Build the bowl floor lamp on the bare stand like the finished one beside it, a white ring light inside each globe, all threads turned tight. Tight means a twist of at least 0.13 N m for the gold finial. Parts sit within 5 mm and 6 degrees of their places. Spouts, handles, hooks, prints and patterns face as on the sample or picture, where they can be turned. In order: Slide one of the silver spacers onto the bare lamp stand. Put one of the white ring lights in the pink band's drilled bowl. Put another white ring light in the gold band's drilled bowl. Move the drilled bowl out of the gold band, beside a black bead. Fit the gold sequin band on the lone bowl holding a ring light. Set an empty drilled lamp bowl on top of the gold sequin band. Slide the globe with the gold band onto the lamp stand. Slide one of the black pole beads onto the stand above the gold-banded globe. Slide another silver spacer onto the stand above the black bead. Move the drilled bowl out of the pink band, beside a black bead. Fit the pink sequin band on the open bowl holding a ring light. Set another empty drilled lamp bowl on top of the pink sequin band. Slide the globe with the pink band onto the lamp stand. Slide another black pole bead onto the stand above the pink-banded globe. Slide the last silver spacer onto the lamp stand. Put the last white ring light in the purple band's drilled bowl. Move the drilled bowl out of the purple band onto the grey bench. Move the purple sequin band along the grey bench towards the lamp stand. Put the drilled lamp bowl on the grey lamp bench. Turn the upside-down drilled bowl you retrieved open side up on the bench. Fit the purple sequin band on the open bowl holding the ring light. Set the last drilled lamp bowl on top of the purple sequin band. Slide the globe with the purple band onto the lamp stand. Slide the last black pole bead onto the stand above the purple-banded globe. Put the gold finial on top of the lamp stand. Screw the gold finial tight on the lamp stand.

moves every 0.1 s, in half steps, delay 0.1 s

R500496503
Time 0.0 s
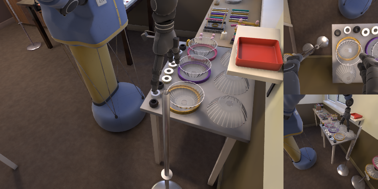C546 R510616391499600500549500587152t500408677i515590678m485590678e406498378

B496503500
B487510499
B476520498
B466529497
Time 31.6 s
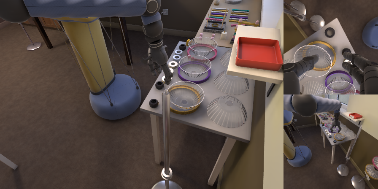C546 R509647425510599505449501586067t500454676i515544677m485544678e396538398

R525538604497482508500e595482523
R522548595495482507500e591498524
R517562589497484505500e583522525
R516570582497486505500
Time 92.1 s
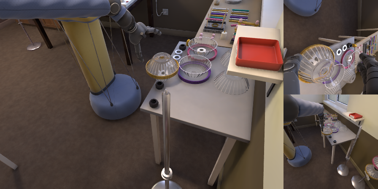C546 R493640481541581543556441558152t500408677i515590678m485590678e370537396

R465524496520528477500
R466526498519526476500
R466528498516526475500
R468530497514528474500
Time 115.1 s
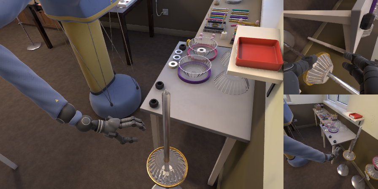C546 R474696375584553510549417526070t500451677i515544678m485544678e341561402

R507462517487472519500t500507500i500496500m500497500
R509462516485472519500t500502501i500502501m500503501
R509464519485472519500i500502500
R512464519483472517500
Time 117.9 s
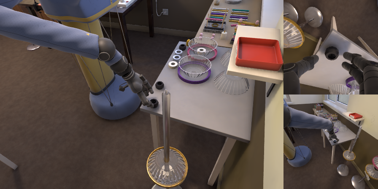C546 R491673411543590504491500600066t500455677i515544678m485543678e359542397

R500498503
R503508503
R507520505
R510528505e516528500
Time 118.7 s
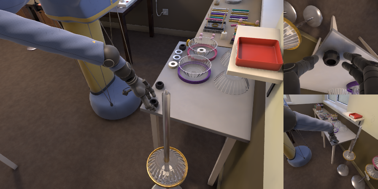C546 R494682412543590504490500600066t500455677i515544678m485543678e363547397

hold
R499498501
Rt500505500i500496500m500496500
Ri500495500m500495500
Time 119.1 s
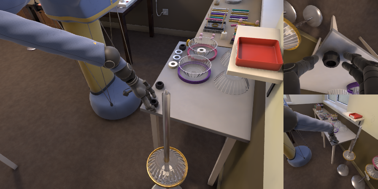C546 R494683412544590504491500600066t500455677i515544678m485543678e364547397

Rt500505499
Rt500506499i500495500m500494499
Rt500505500i500495500m500494500
Rt500505500i500495500
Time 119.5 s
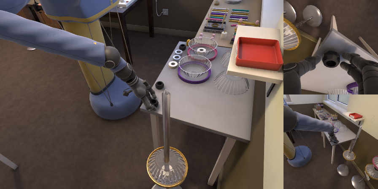C546 R494683412544590504491500600054t500462676i515539678m485537678e364547397

Rt500504500i500495500m500495500
Rt500505500i500495500m500495500
Rt500499500i500495500m500499500
Rt500499500i500495500
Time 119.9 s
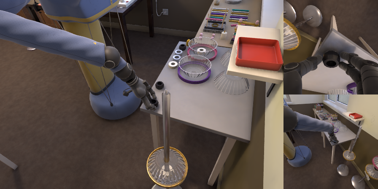C546 R494683412544590504491500600046t500466677i515534678m485534678e364547397

Ri500495500
Ri500495500
Rt500504499i500498499m500497499
Rt500510497i500495498m500492498
Rt500516496i500491497m500488497
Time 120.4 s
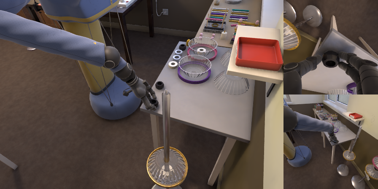C546 R494683412544590504491500600045t500464677i515531678m485533678e364547397

Ri500490497
Ri500489498
Rm500488497
hold
hold
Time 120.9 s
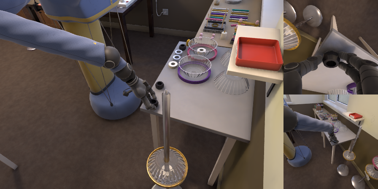C546 R494683412544590504491500600042t500466676i515531678m485532678e364547397

hold
hold
R500498503
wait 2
R500486503
R500470503
R501454501
R500442500500502500500
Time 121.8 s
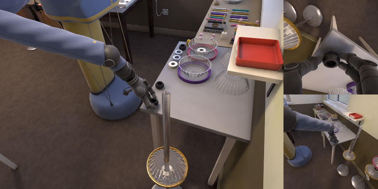C546 R494680412544590504491500600042t500466676i515531678m485532678e363547397

R502430496
R502418487500504500500e480474502
R503404476500506500500
R505394469500508500500
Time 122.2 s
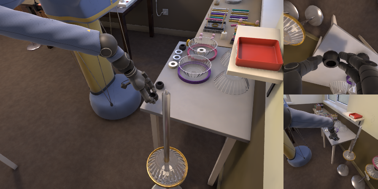C546 R494667410544590503492500600042t500466676i515531678m485532678e358542397

R502394463500508500500e483470505
R504390459499510501500
R504392456499510501500
R507392454500510500500
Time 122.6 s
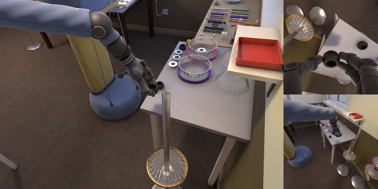C546 R495645402544590500499500600042t500466676i515531678m485532678e353535398

R506396452501512501500e497470503
R505396448501512501500e503466503
R506396447499512501500
R506398444499512501500
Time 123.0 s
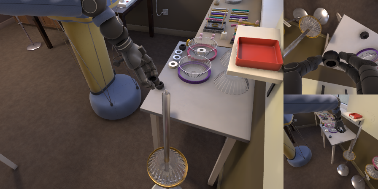C546 R496623391544590497507499600042t500466676i515531678m485532678e351529399

R507400441499512501500
R505402439500512500500
R507404435500512500500e521470500
R507408432499512501500e527464500
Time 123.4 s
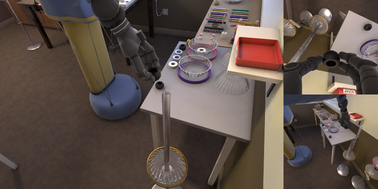C546 R497602378544590494515500599042t500466676i515531678m485532678e353524399

R509408428497512500500e528462502
R509416425499510501500
R511424418499510501500
R515438420497508500500
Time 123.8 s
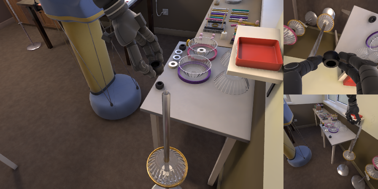C546 R499584362543590490523499597042t500466676i515531678m485532678e358516400

R516460430497506500500
R519482446
R518502466497504500500
R517510480
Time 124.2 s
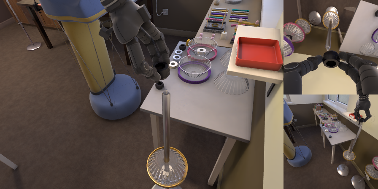C546 R502576346542590489527499596042t500466676i515531678m485532678e367512400

R507508493
R501500501
hold
hold
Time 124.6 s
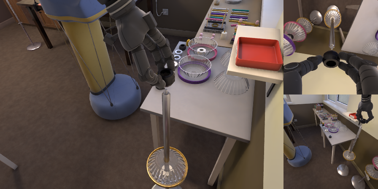C546 R505578343542590487528500596042t500466676i515531678m485532678e370512399

hold
hold
R500508503501500501500
R500520506
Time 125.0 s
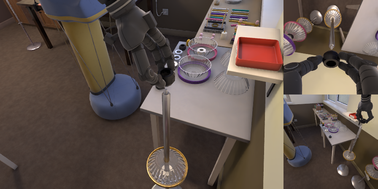C546 R505578343542590487528500596042t500466676i515531678m485532678e370512399

R500534506501500501500
R498540504e503512497
R499536501
R498524504
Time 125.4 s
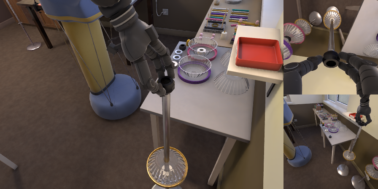C546 R505587343541590488528500596042t500466676i515531678m485532678e370514399

R498518504
R498518504
R500524503
R500532503
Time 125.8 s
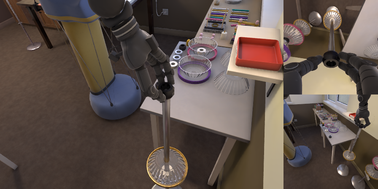C546 R505592343541590488528500596042t500466676i515531678m485532678e370516399

R498550504
R498566504
R498582504
R500594503e506536495
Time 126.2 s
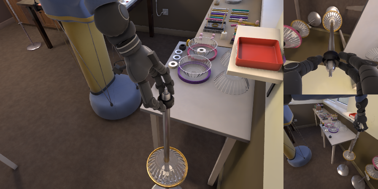C546 R505604343541590488528500596042t500466676i515531678m485532678e370521398

R500600503e509536495
R500600503e512540495
R498600504e514542495
R498602504e513540497
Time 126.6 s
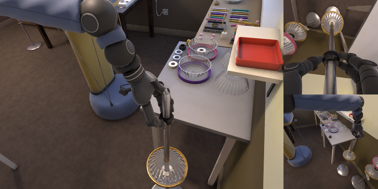C546 R505627343541591489528500596042t500466676i515531678m485532678e371528397

R500600503
R499602501
R497602503
R498604504e527544497
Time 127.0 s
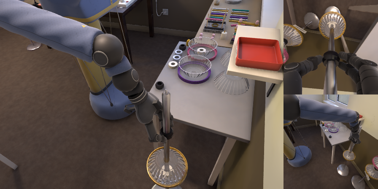C546 R505649343541591489528499596042t500466676i515531678m485532678e373536396

R498602504
R500600503
R499602501i500489496
R499602501e540554502
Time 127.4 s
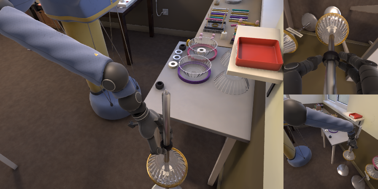C546 R505672343541591489528499596042t500466676i515531678m485532678e378545396

R500598503e539552505
R501590504e538554507
R498572504e531544508
R498552504
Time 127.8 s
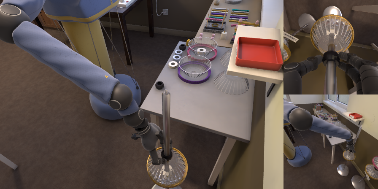C546 R505693344541590489528499596042t500466676i515530677m485532678e385555397

R499532501
R500518503t500510498i500492498m500491498
R500508503t500503499i500497499m500497499
Rt500499500i500501500m500501500
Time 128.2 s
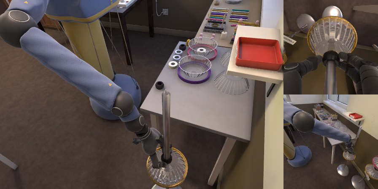C546 R505701344541590489528499596043t500466676i515530677m485532678e388560398

Rt500498500i500502500m500502500
Rt500497500i500503500m500503500
Rt500496500i500504500m500504500
Rt500492500i500511500m500510500
Ri500513501
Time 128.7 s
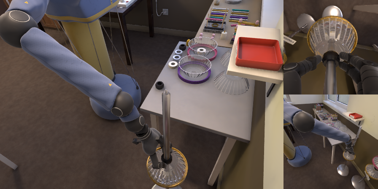C546 R505701344541590488528499596049t500462676i515533677m485535678e388560398

Ri500513501m500506500
Ri500509501m500502500
hold
hold
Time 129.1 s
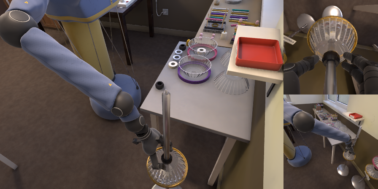C546 R505701344541590489528499596065t500456676i515545678m485543678e388560398

hold
R487494506
R472492511t500499500m500501500
R455486516i500499500
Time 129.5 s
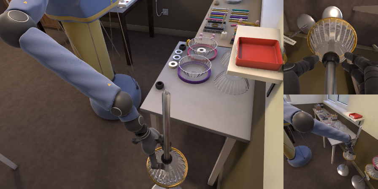C546 R503701344541590488528499596067t500456676i515547678m485543678e387560398

R445482519i500496500
R451482520
R466484522500498500500
R477474534500496500500
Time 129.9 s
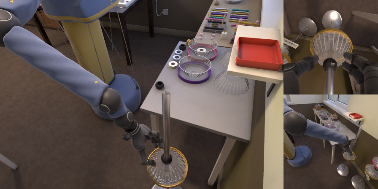C546 R493698348542590488528500596066t500455676i515545678m485543678e376557397

R481462551501494501500e467478499
R487448573501492501500e465472499
R499440586500492500500e467478499
R507440595501490499500e469480501
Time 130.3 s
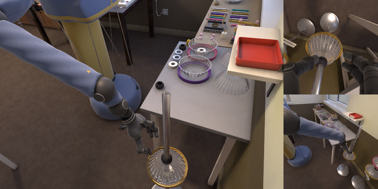C546 R490690360542590490524500597066t500455676i515544678m485543678e367553397

R512444599503488500500e484482500
R518446599501488501500e490486501
R522450601500488500500e497488500
R522454603500486500500e501486499
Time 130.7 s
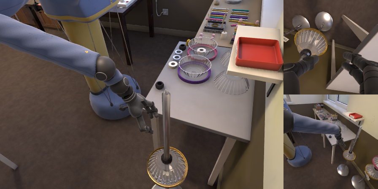C546 R493678380542590493516500599066t500455676i515544678m485543678e361548397

R522454601501486499500
R522458601503486500500
R525462604501486501500
R528466604501484501500e531488496
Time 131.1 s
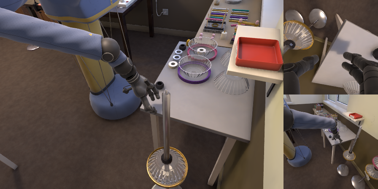C546 R497670401543590497507500600066t500455676i515544678m485543678e361545397

R529466605500484500500
R527470607500484500500
R527476607500484500500
R530476607503484500500e548496497
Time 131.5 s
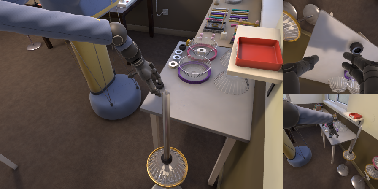C546 R503663423543590502495501600066t500455676i515544678m485543678e368543396

R530478607503484500500e554492498
R531480608500484500500e561496500
R532484605500484500500e564500500
R532488605500484500500e569500503
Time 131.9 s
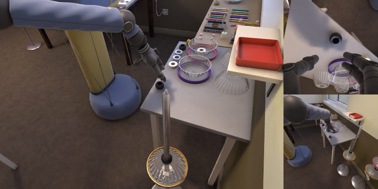C546 R510660446543590507484500599066t500455676i515544678m485543678e380542396

R532490605500484500500e575500506
R533494607501484499500e576500508
R534496608501484499500
R536498607500484500500
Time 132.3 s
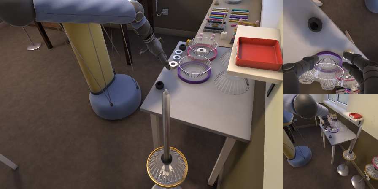C546 R517658468542590512473500596066t500455676i515544678m485543678e397542398

R536504607500486500500e591512521
R536508604500488500500e592512523
R537512603500488500500e593514527
R539516604500488500500e594520531
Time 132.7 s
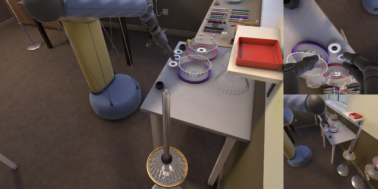C546 R524660490540590516463500593066t500455676i515544678m485543678e417543402

R540520603501488499500e590522535
R539528599501488499500
R541532595500490500500
R542538583500492500500
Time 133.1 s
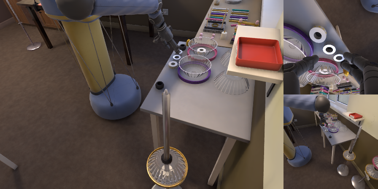C546 R533666512539590520455500589066t500455676i515544678m485543678e438547411

R537542569500494500500e564536539
R526534544500496497500
R516524524
R505510509500498500500
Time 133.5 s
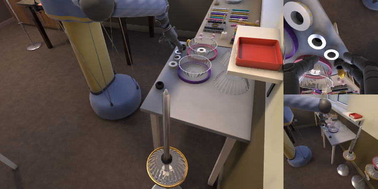C546 R540674524538590521452500588066t500455676i515544678m485543678e453554420

hold
hold
hold
R501508501
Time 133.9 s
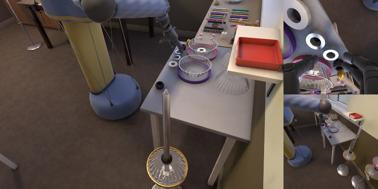C546 R541675524538590522451500587066t500455676i515544678m485543678e454556421

R504518502
R505526503
R505528506
R505524506
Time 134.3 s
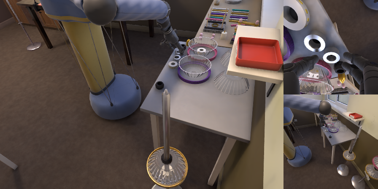C546 R542679525538590522451500587066t500455676i515544678m485543678e454558421

R507516505
R503508503
hold
hold
